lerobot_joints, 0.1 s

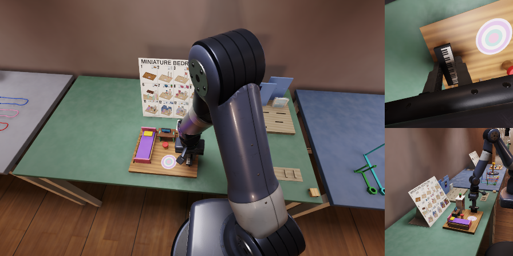R joints -34 45 109 1 26 33, 354 204 69, 0 1 -100, 0 100 1, 25. Torso joints 573. Base. Head 5 55. Camera 12 161 787, 57 5 -82, 10 -100 0
{"j1.pos": -34.3, "j2.pos": 44.7, "j3.pos": 109.1, "j4.pos": 1.3, "j5.pos": 25.8, "j6.pos": 32.9, "grip.pos": 23, "t1.pos": 572.8, "forward.pos": 0.0, "left.pos": 0.0, "turn_left.pos": 0.0, "pan.pos": 5.5, "tilt.pos": 55.2}

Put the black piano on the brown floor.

{"j1.pos": -34.3, "j2.pos": 44.7, "j3.pos": 109.0, "j4.pos": 1.2, "j5.pos": 25.9, "j6.pos": 33.0, "grip.pos": 36, "t1.pos": 572.5, "forward.pos": 0.2, "left.pos": 0.0, "turn_left.pos": 0.0, "pan.pos": 5.4, "tilt.pos": 55.2}
